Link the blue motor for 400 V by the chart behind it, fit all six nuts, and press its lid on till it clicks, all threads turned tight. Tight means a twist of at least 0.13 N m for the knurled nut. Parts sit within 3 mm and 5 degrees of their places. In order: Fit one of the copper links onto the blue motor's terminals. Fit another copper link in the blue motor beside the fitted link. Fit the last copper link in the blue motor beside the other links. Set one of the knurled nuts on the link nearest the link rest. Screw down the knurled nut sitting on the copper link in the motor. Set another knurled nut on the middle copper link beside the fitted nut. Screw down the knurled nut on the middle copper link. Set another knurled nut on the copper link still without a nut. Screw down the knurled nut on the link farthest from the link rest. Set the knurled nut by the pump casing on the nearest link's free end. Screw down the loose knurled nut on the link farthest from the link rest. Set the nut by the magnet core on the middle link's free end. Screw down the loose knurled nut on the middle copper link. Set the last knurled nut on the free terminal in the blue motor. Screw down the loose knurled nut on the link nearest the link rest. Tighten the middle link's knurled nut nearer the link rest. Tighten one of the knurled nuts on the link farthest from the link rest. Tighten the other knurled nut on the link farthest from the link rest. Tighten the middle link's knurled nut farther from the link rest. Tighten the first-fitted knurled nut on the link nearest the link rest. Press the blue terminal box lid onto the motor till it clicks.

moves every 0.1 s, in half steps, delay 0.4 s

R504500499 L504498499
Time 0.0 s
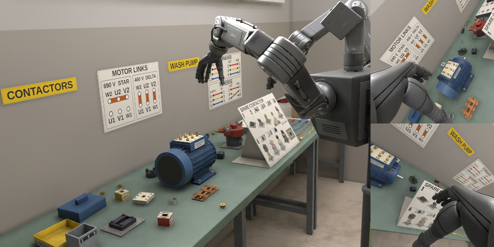C514 R596561619500600500446500584081t513490603i518589604m503590605r489590602l476588586e674493631 L528543571500600500554500416081t513510603i518411604m503410605r489410602l476412586e565522485

hold
L502500500504498499500
L498502498510498497500e489526492
L494506501519496491500e478546487
L490508503526494486500e467564485
L490510512532494481500e456580488
R502498500 L492510526535496479500e445592496
L496508543539500478500e433602510
L505502564541504476500e423604528
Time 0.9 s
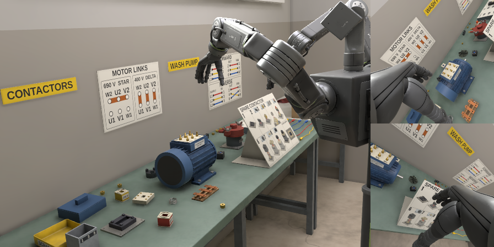C514 R596561619500600500446500584081t513490603i518589604m503590605r489590602l476588586e674493631 L527544571504600508556505417081t513510603i518411604m503410605r489410602l476412586e562528483

L518494582541508476500e415598551
L533484602537514476500e410584572
L552476618530522481500e405562595
L572474629518530485500
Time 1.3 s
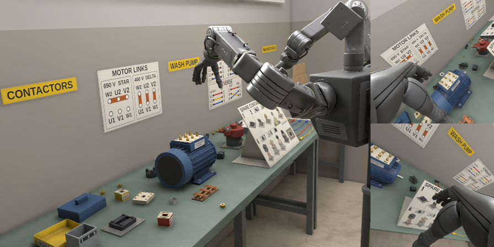C514 R596561619500600500446500584081t513490603i518589604m503590605r489590602l476588586e674493631 L526546578517594530558515420081t513510603i518411604m503410605r489410602l476412586e552544483

L589476634505536493500e419504633
Re496496499 L601484633492538501500e431468638
L607494624482536513500e452436637
L605502608473532524500e474408623
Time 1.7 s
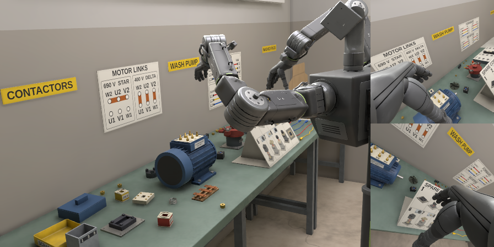C514 R596561619500600500446500584081t513490603i518589604m503590605r489590602l476588586e674493631 L533543596532585543551522417081t513510603i518411604m503410605r489410602l476412586e537556498

L596506589468524531500e496390606
L579508569467516537500e513384589
L558508550470508541500e529384571
L538506535474502540500e538392553
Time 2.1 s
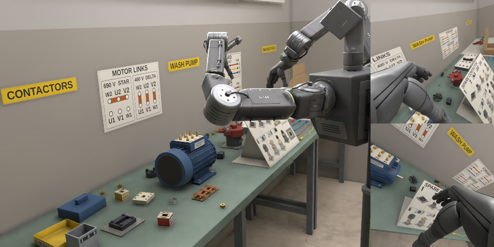C514 R596561619500600500446500584081t513490603i518589604m503590605r489590602l476588586e674493631 L549542617537589529532517407081t513510603i518411604m503410605r489410602l476412586e528548521

L522502523477496538500e542404536
L510500515481492533500e540420526
L503498508486492526500e535440517
L501496504492494517500e524460509
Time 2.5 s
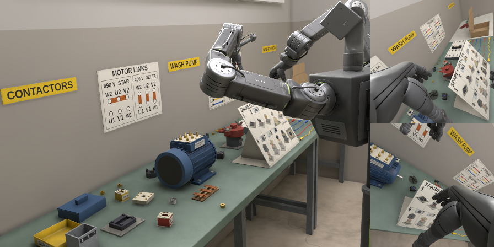C514 R596561619500600500446500584081t513490603i518589604m503590605r489590602l476588586e674493631 L559543626521597511523506403081t513510603i518411604m503410605r489410602l476412586e531529534

hold
hold
hold
hold
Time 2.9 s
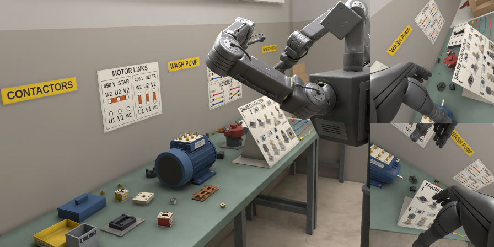C514 R596561619500600500446500584081t513490603i518589604m503590605r489590602l476588586e674493631 L560544628502600501526500403081t513510603i518411604m503410605r489410602l476412586e537518537

hold
hold
hold
L506498497
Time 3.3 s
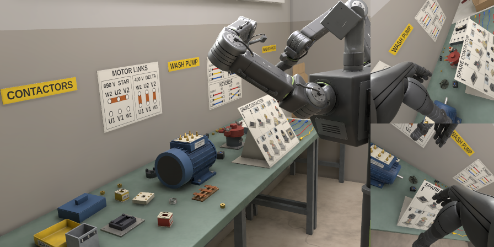C514 R596561619500600500446500584081t513490603i518589604m503590605r489590602l476588586e674493631 L559543628500600501527500404081t513510603i518411604m503410605r489410602l476412586e537517537

hold
hold
L506498499
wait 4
Li499500500m500508500r500503501
Li497500500m500529494r500520500l501510505
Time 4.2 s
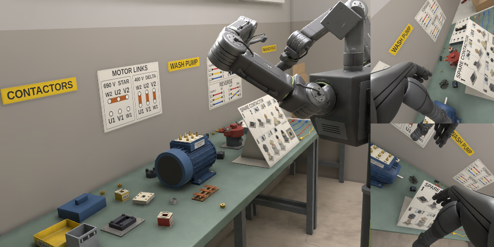C514 R596561619500600500446500584081t513490603i518589604m503590605r489590602l476588586e674493631 L560543628500600501527500404081t513510603i518411604m503410605r489410602l476412586e537517537

Li496500500m501547476r501549484l504536503
Li496500500m502542464r502551462l506553484
Lm502523467r502533458l505543462
Ll502519464
Lm500502493
Lm500501495l500498494
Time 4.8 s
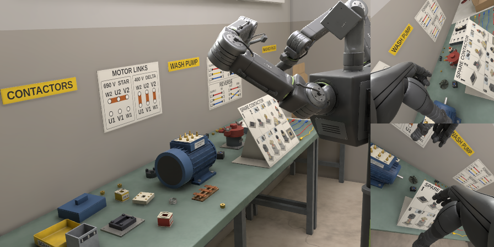C514 R596561619500600500446500584081t513490603i518589604m503590605r489590602l476588586e674493631 L560543628500600501527500404068t513510603i514411604m503450591r490447596l479436592e537517537

R509500503 L504498499498500500500t500497501i500504501r500500496l500500496
R525500517 Lt500492501i500509498m500500498
R545498534 L504498499498500502500t500489497i500512492l500500498
R575498558 Lt500489492i500510489
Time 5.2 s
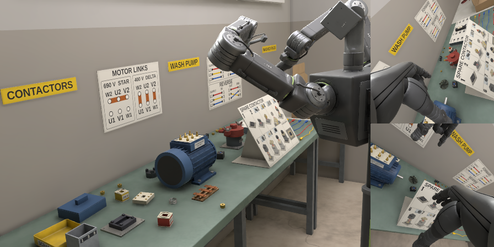C514 R596561619500600500446500584081t513490603i518589604m503590605r489590602l476588586e674493631 L560543628500600501527500404060t513511603i513412604m505463565r492467560l482468553e537517537

R596498575e611522550 Lt500489488i500509488
R610498587e627532554 Lt500489489i501510493
R613498590e637544550 Lt501488493i501510496
R615498590e638556546 Lt501489497i501509499
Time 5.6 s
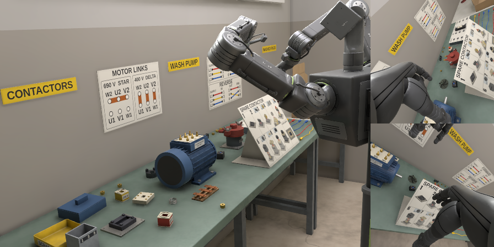C514 R601561624500600500446500584081t513490603i518589604m503590605r489590602l476588586e681494635 L560543628500600500526500404041t513499602i513427598m505464562r492467556l482467550e538517537

R612498588e639570540 Lt500493499i500505500
R614500588e638584532 Lt500497499i500504500
R613500590e635596524
R615500590e630606517
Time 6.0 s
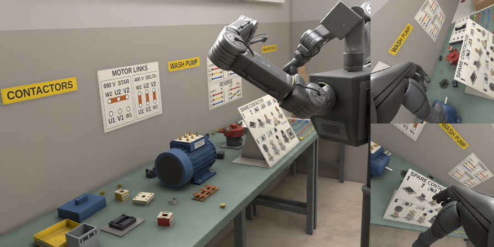C514 R617560636499600500446500584081t513490603i518589604m503590605r489590602l476588586e703500643 L560543628500600500526500404024t514487591i514437591m505464563r492467556l482467550e538517537

R615498590e621614508 Lt500498500
R613498590e609618498 Lt500499500i500503499
R608498585e593606484 Lt500501500i500501500
R590500572e571580477 Lt500499500i500502500
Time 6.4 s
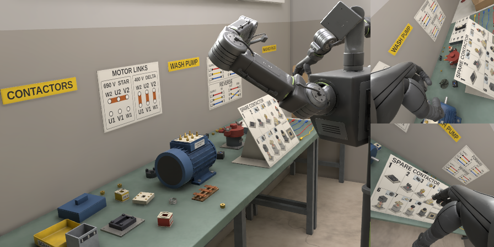C514 R635560651499600500446500584081t513490603i518589604m503590605r489590602l476588586e726515648 L560543628500600500526500404017t514482590i514442591m505464563r492467556l482467550e538517537

R562500551e546550481 Lt501493499i501506498m500500498r500500498l500500499
R535500529e523524489 Lt501498500i500499500m500499500r500499500l501500500
R514498512 Lm500500501
Lt500502501m500500501l500500501
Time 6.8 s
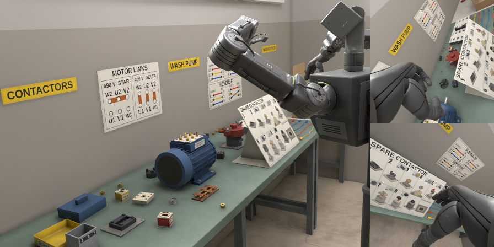C514 R655560667499600499446500584081t513490603i518589604m503590605r489590602l476588586e742533646 L560543628499600500526500404015t514481590i514443591m505464563r492467556l482467550e538517537

hold
hold
hold
hold
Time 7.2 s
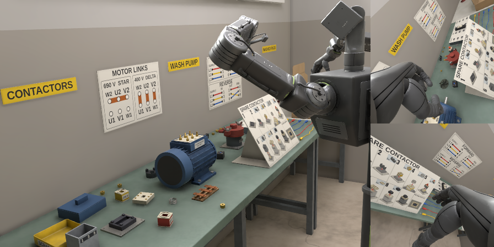C514 R659560671500600500446500584081t513490603i518589604m503590605r489590602l476588586e745536645 L560543628499600500527500404013t515478590i514443591m505463563r492466556l483467550e538517538

hold
R499498496 L497500496
hold
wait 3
B500501500
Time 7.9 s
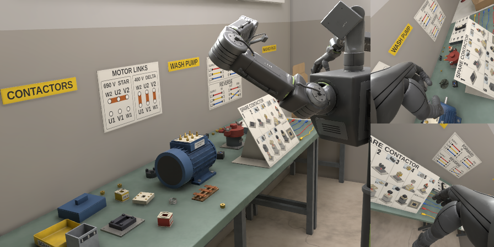C514 R659560671500600500446500584081t513490603i518589604m503590605r489590602l476588586e745536645 L560543628499600500527500404014t514479591i514442591m505463562r492466556l482467550e538517537

B500507500
B499517500
B499528500
B499538500
R493496491 B498547500
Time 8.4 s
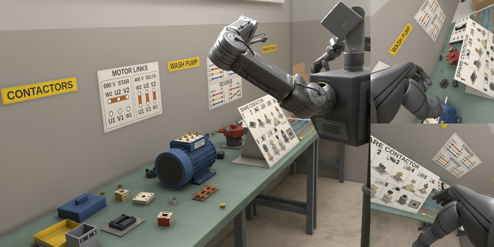C514 R659560671500600500446500584081t513490603i518589604m503590605r489590602l476588586e744536644 L560543628499600499527500404014t514479591i514442591m505463562r492466556l482467550e537517537

B498555500
B498560500
B498564500
B497567500
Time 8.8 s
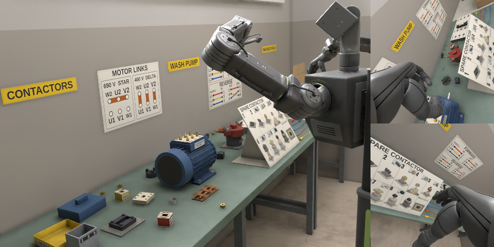C514 R648560663500600500446500584081t513490603i518589604m503590605r489590602l476588586e731535636 L549543620499600499527500404014t514479591i514442591m505463562r492466556l482467550e524517528

B497568500
B497566500
B498562500
B498558500
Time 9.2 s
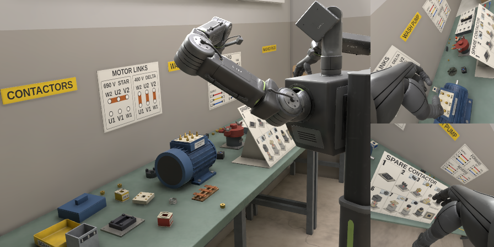C514 R624560647500600500446500584081t513490603i518589604m503590605r489590602l476588586e710536620 L525543604499600499527500404014t514479591i514442591m505463562r492466556l482467550e502517513

B498552500
B498544500
B499534500
B499524500
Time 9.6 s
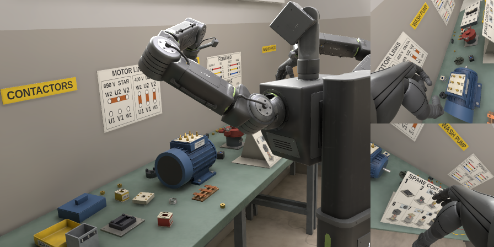C514 R601560630500600500446500584081t513490603i518589604m503590605r489590602l476588586e687536605 L502543588500600500527500404014t514479591i514442591m505463562r492466556l482467550e480517497

B499513500
hold
hold
hold
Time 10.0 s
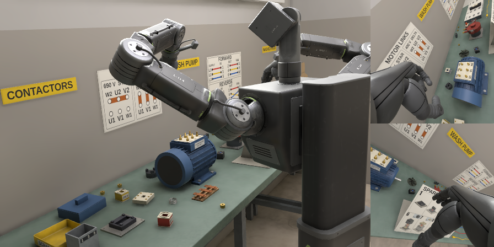C514 R589560622501600500446500584081t513490603i518589604m503590605r489590602l476588586e675536596 L489543579500600500527500404014t514479591i514442591m505463562r492466556l482467550e467517489

hold
hold
hold
R500508498e500508500 L500508498e500508502
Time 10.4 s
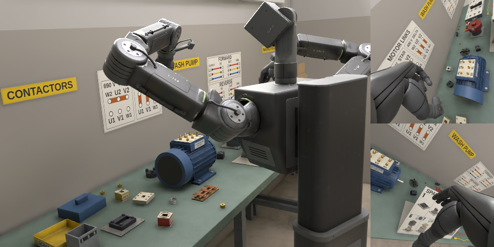C514 R588560622500600500446500584081t513490603i518589604m503590605r489590602l476588586e674536595 L489543579499600499526500404014t514479591i514442591m505463562r492466556l482467550e466517488

R502524498e500524500 L502524498e500524502
R502544498e500542500 L502542498e498542500
R502558498e500556502 L502558498e498554500
R500562498e500560502 L500564498e498558500
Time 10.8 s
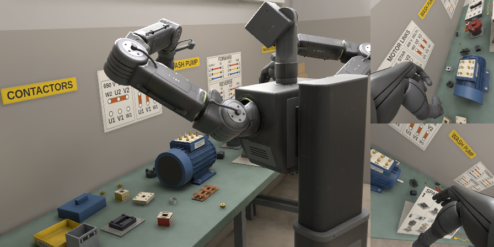C514 R588560621500600500446500584081t513490603i518589604m503590605r489590602l476588586e674536595 L489544578499600500527500404014t514479591i514442591m505463562r492466556l482467550e466517488

R500560498e500560502 L500562498e498558500
R502554498e500554500 L502554498e500556502
R502540498e498546498 L502540498e502550502
hold
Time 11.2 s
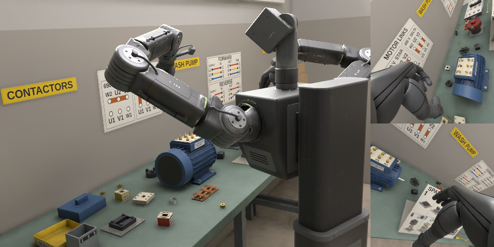C514 R588569621500600500446500584081t513490603i518589604m503590605r489590602l476588586e674544595 L489552578499600499527500404014t514479591i514442591m505463562r492466556l482467550e466525488

hold
hold
hold
L509516493500514500500
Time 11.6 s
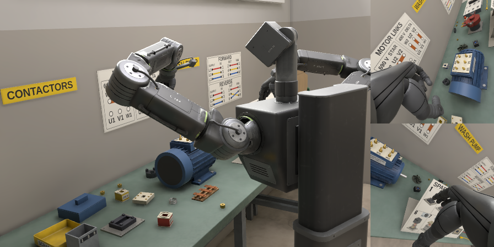C514 R588576621500600500446500584081t513490603i518589604m503590605r489590602l476588586e674552595 L489560579499600500526500404014t514479591i514442591m505463562r492466556l482467550e466533488

L517534489500530498500
L528560484502552498500
L536580481502568498500
L543592477502578500500
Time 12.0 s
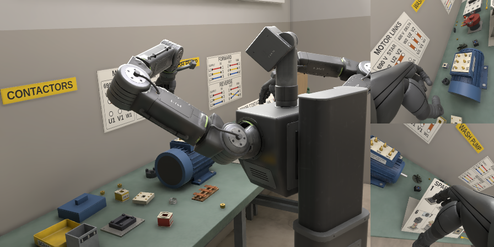C514 R588576621500600500446500584081t513490603i518589604m503590605r489590602l476588586e674552595 L489560578499600500525500403014t514479591i514442591m505463562r492466556l482467550e466534488

L547598475500582500500e471562494
R502500498 L547598475500584500500e476556500
L549600475500582498500e479552507
L549608475500562498500e481550509
